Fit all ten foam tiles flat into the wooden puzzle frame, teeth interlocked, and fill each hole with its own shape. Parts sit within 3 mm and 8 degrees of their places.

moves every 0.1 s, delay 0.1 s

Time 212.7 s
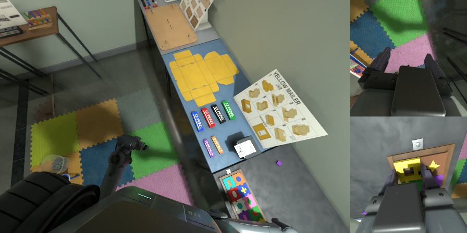C572 R624704152500600500406500465062e545649179 L446696263500600500596500471094e424633175

R500501500
hold
hold
R500500500500500500514
R500500500500500500505
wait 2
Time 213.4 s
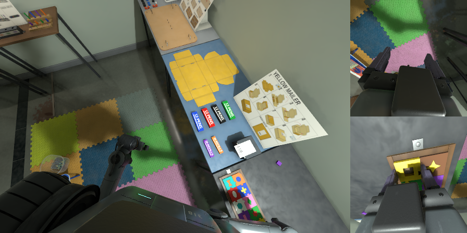C572 R624704152500600500406500465067e545649180 L446696263500600500596500471094e424633175

R500499500
R500497500
R500496500500500500473
R500497500
hold
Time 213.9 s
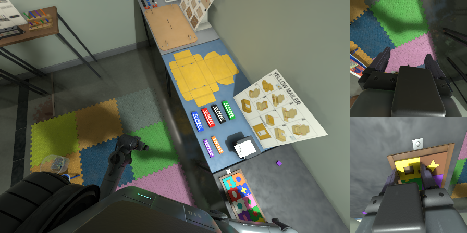C572 R624703152500600500406500465053e545649178 L446696263500600500596500471094e424633175

hold
R500500500
R500501500
R500503500
R500505500
R500504500
